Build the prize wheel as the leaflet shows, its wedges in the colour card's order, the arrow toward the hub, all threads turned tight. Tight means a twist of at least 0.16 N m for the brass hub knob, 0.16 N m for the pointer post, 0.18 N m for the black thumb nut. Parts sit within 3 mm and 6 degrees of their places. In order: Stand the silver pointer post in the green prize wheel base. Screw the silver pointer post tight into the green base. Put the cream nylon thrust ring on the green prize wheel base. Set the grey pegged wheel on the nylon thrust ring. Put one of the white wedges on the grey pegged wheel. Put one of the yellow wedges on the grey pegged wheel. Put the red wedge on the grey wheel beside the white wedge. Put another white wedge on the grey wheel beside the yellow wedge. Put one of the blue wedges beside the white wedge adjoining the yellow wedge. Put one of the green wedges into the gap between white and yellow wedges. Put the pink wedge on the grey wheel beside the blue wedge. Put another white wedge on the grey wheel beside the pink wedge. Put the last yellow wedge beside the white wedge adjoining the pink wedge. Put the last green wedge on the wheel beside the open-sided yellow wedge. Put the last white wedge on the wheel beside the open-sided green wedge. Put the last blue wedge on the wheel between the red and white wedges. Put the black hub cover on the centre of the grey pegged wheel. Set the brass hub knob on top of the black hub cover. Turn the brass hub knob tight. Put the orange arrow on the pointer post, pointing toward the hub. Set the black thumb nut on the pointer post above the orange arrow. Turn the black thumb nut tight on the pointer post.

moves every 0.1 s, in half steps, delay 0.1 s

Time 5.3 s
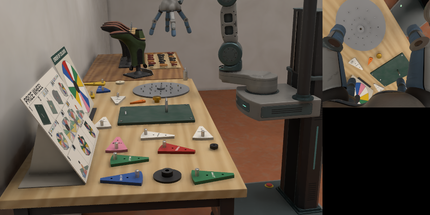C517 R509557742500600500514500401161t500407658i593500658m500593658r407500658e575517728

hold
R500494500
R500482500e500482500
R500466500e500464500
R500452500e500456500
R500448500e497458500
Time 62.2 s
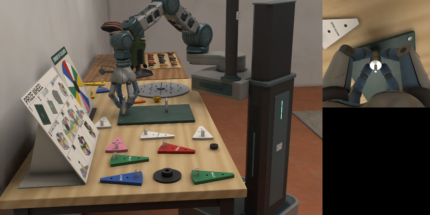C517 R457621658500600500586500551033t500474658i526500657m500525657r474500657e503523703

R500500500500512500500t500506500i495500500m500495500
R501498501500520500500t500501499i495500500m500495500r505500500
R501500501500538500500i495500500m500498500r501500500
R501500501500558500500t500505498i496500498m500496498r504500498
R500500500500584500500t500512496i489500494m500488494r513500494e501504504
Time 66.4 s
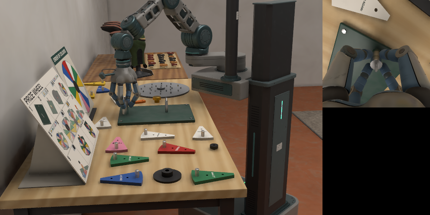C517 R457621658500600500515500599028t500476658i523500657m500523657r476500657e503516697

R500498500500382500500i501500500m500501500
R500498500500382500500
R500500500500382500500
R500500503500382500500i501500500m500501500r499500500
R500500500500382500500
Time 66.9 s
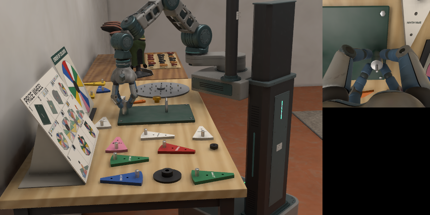C517 R457621658500600500420500560030t500476657i524500657m500524657r476500657e503518699

R500500500500382500500
R501500499501382499500
R500498500500382500500
R500500500500382500500
R501500501500382500500
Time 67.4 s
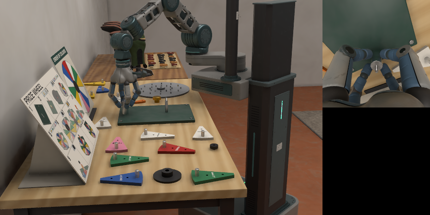C517 R457621658500600500410500457030t500475657i525500657m500525657r475500657e503519700

R500500500500382500500
R500500500500382500500
R500500500501382501500
R500498500501382501500
R500498500500382500500e501508507
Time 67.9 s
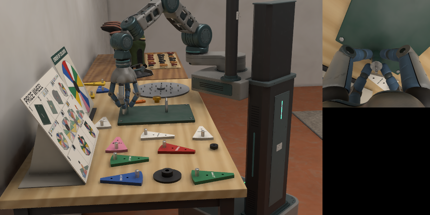C517 R457622658500600500496500400031t500475657i525500657m500525657r475500657e503521701

R501500501500382500500
R501500501500382500500
R500500500500382500500
R499500499500382500500
R500500500500382500500
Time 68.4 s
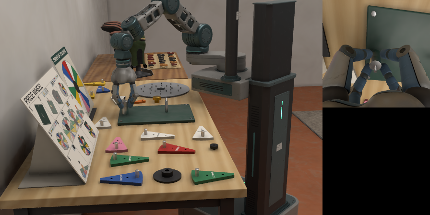C517 R458621658500600500587500450031t500475657i525500657m500525657r475500657e503522702

R501500501500384500500
R501500501500396500500
R500500500500414500500
R500500500500450500500
R500498500500482500500
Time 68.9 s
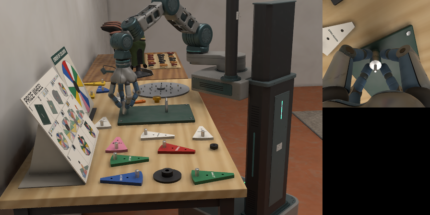C517 R458622658500600500590500544031t500475657i525500657m500525657r475500657e503523703

hold
R500500500
Rt500504500i495500500m500495500r505500500
R500500500500504500500
R500500500499506501500m500495500r505500500
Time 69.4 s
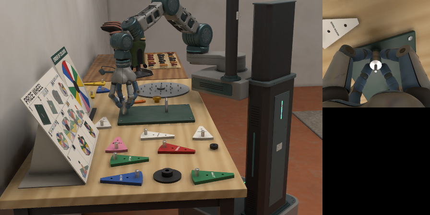C517 R457622658500600500586500551029t500476657i524500657m500524657r475500657e503523703

R501500501500512500500t500498500m500495500r505500500
R501500501500520500500t500502499i496500498m500496498r504500498
R500500500500538500500t500509496i487500494m500489494r512500494
R499500501500560500500t500512495i483500492m500486492r516500492
R500500500500584500500i483500491m500485492r517500491
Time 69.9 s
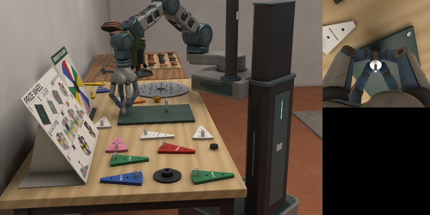C517 R458622658500600500594500535022t500478657i520500657m500519657r480500658e503523703

R500498500500604500500t500512494i482500490m500483491r519500490e500500500
R499498501500614500500t500514494i480500489m500481490r521500489
R500498503500616500500t500514493i479500488m500480489r522500488
R500498503500618500500
R500498503500618500500i479499489r522499488
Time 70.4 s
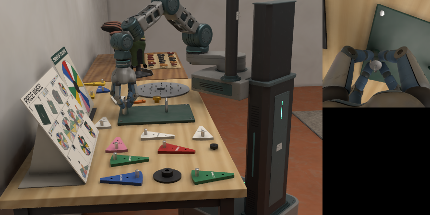C517 R458622657500600500584500446020t500479657i519500657m500518657r480500657e503522702

R500498503500616500500
R500498503500616500500
R501498504501616499500
R501498504501616499500
R501498504500616500500
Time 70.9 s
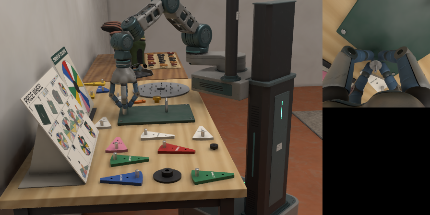C517 R457622657500600500494500400020t500479656i519500657m500518657r480500657e503521701

R503498503500616500500
R503498503499616499500
R504498504499616499500e500498503
R504498504500616500500
R504498504501616499500i479499488r522499487
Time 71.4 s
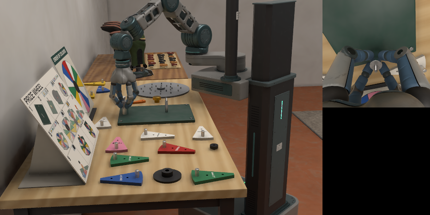C517 R457622657500600500410500457020t500479656i519500657m500518657r480500657e503519700

R504498502501616499500i479499488r522499487
R504498502500616500500i479499489r522499488
R504498502500616500500i479499488r521499488
R504498502500616500500i479499488r521499488
R504498502500616500500i479498489r521498488
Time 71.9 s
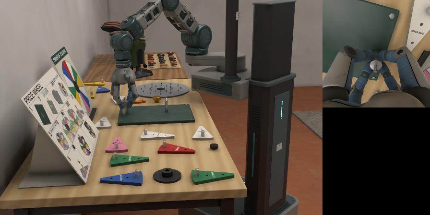C517 R457622658500600500419500559020t500479656i519500657m500518657r481500657e503518698

R503498500500616500500i479498489r521498488
R503498500500616500500i479498489r521498488
R503498500500614500500i479498489r521498488
R503498500500602500500i479498489r522498488
R501498499500584500500i479498489r522498488
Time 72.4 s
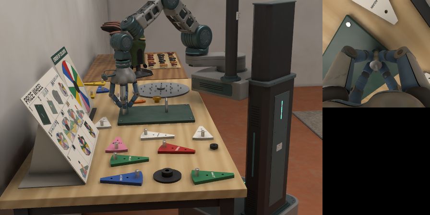C517 R457622658500600500512500599020t500479656i519500657m500518657r481500657e503516696

R501498499500550500500i479498489m500481490r521498488
Ri479498489r522498488
Ri479498489r522498488
Rt500511495i482498491m500484492r518498490
Rt500507497i489498494m500490495r511498494
R500498500500496500500t500502499i496499498m500497498r504499498
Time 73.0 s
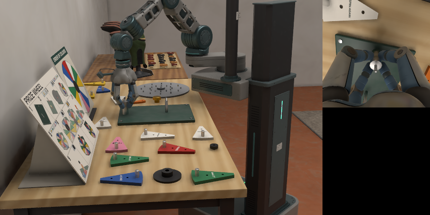C517 R457622658500600500550500587020t500479656i519500657m500518657r481500657e503516696

R500498500500490500500t500499500i501500500m500501500r499500500
R500498500500472500500t500497500i503500500m500503500r497500500
R500498500499450501500
R501500501500422500500
R501500501500400500500t500501500e498508513
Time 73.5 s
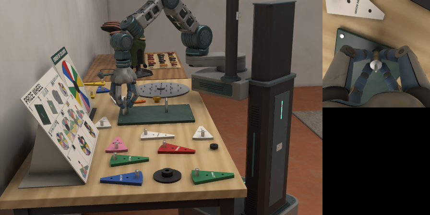C517 R457622658500600500531500595027t500476657i523500657m500522657r478500657e503516696

R500500500500390500500t500501500
R501500501500388500500
R500500500500386500500
R500500500500386500500
R500500500500386500500
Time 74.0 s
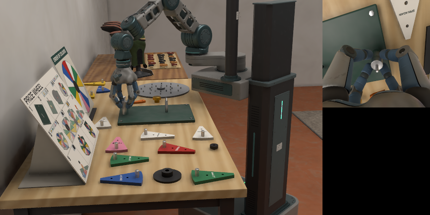C517 R457622658500600500438500578027t500477657i523500657m500522657r477500657e503518698

R500500500500386500500
R500500500501386499500
R500500500500386500500
R500498500500386500500
R501498501500386500500
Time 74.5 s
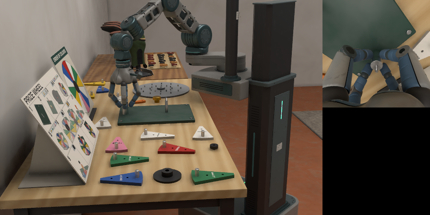C517 R457622658500600500401500485027t500477657i523500657m500522657r477500657e503519700

R501500501500388500500
R500500500500388500500
R500500500500386500500
R501500501500388500500m500499499
R501500501501400501500
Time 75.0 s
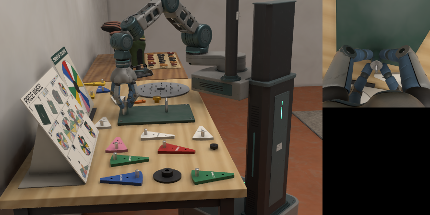C517 R457622658500600500463500407027t500477657i523500657m500523657r477500657e503520701

R500500500501418501500
R500500500500452500500
hold
R501500501500498500500
hold
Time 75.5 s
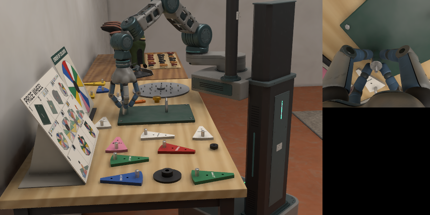C517 R457622658500600500522500402027t500477657i523500657m500522656r477500657e503521701

Rt500503501i496500500m500503501r504500500
R500498500500504500500
R500498500500508500500t500504500i496500500r499500500
R500500500500512500500t500505500i496500500
R500500500500518500500t500503498i496500498m500496498r506500497
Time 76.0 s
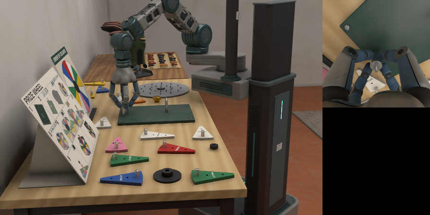C517 R457622658500600500519500402027t500479658i521500657m500525657r478500658e503521701

R500500500500538500500t500507496i489500494m500489495r514500494
R501500499500560500500t500510494i483500490m500483492r520500491e501502501
R501500499500582500500i483500491r517500492
R500498500500600500500t500510495i482500490m500485493r519500491
R500498500500608500500t500512494i480500489m500483492r520500490
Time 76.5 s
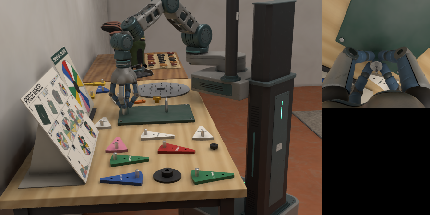C517 R458622658500600500475500403021t500482656i519500657m500522656r480500657e503521701

R500498500500610500500i479500488m500482491r521500489
R500498500500610500500
R499498501500612500500
R499498501500612500500
R499498501499610501500
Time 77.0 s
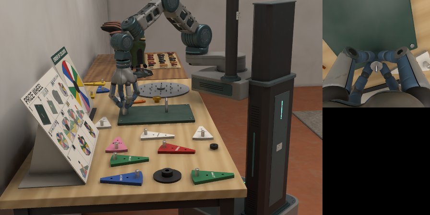C517 R458622657500600500405500469020t500482656i519500657m500521656r480500656e503519699

R500498503499610501500
R500498503500612500500
R500498503500612500500
R501498504500610500500m501482491
R501498504500610500500m501482491
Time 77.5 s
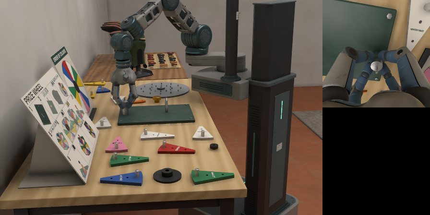C517 R457622657500600500424500564020t500482656i519500657m500521656r480500656e503518698

R501498504500612500500i478499488m501482491r521499489e500498500
R501498504500612500500i478499488m502482491r521499489
R501498501500496500500i478499488m502482491r521499489
Ri479499488m502482491r521499489
Ri478499488m502481491r521499489
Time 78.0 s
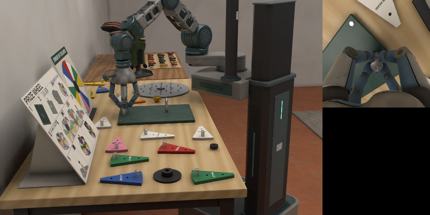C517 R457622657500600500484500599020t500482656i519500657m500521656r480500656e503517697

Ri478499488m502482491r521499489
Ri478499488m502481491r521499489
Ri478499488m502481491r521499489
R500500503500506500500i478499488m502481491r521499489
R500500503500516500500i478499488m503481491r521499489
R500500503500522500500i478499488m503481491r521499489
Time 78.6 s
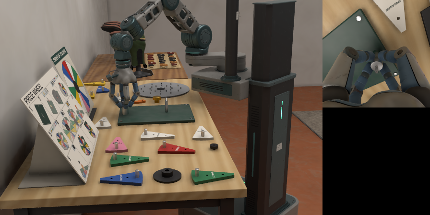C517 R457622657500600500475500597020t500482656i519500657m500521656r480500656e503517697

R501500501500524500500t501511495i478499487m503481490r521499489
R501500501500526500500t501511495i478499487m503481490r521499489
R501500501500526500500t501511495i479499488m503481490r521499489
R501500501500526500500t501511495i479499488m503481490r521499489
R501500501500526500500t501511495i479499488m503481490r521499489
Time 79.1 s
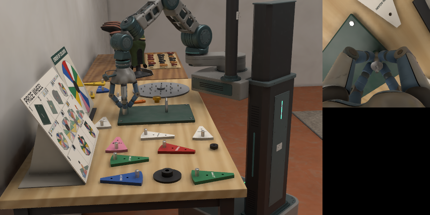C517 R457622657499600500496500600020t500482656i519500657m500521656r480500656e503517697

R501500501500520500500t501511495i478499488m504481490r521499489
R501500501500512500500t501511495i478499488m504482491r521499489
Rt501511495i478499488m504482491r521499489
Rt501511494i478499487m504481490r521499489
Rt501510495i480499489m503483491r519499490
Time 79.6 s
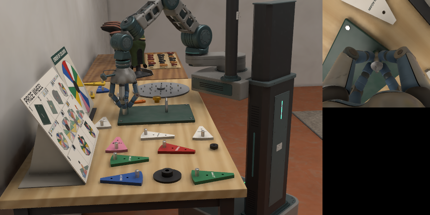C517 R457622657499600500509500600021t500482656i519500657m500521656r480500657e503517697

Rt500504498i491499496m502492497r509499496
Rt500499500i501500500m500501500r499500500
Rt500497500i503500500m500503500r497500500
Rt500496500i504500500m500505500r495500500
Rt500486500i513500499m500514500r486500500
Rt500473500i526500500m500525501r476500501
Rt500477501i522500500m500519501
Rt500487500
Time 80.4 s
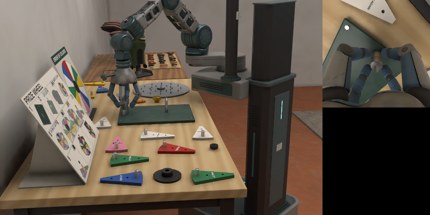C517 R457622657500600500510500600049t500467657i532500657m500535657r467500657e503517697

Rt500497500i505500500
R500498500
R500484500
R500466500
R501448501
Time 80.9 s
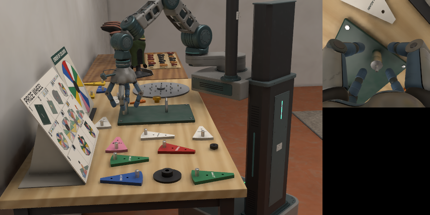C517 R457621657499600500510500600073t500454657i546500657m500546657r454500658e503516697

R500436503
R497442520
R493456542
R489470573
R486480599
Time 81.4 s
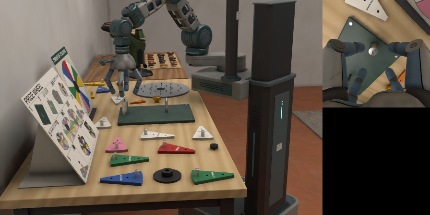C517 R457607661499600500510500600073t500454657i546500657m500546657r454500658e507510703

R482488615
R479494624
R479496627
R482498627
R482500627
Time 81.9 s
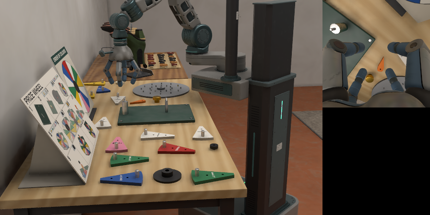C517 R452604691499600500510500600073t500454657i546500657m500546657r454500658e510506721

R479500627
R479500627
R482500627
R481500625
R481500625
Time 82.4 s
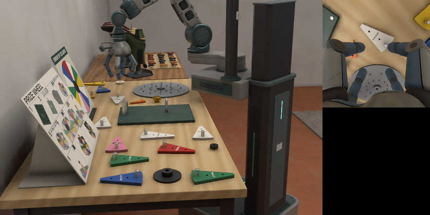C517 R447604725500600500510500600073t500454657i546500657m500546657r454500658e510505738

R479500627
R482500627
R481500625
R481500625500502500500
R479502627
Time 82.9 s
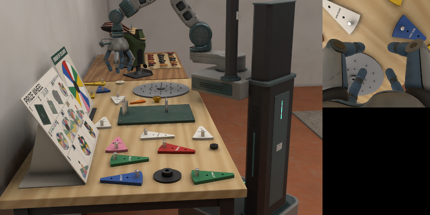C517 R442604759500600500510500600073t500454657i546500657m500546657r454500658e508508754

R481504625
R481512625
R481520623
R483534607
R486546587
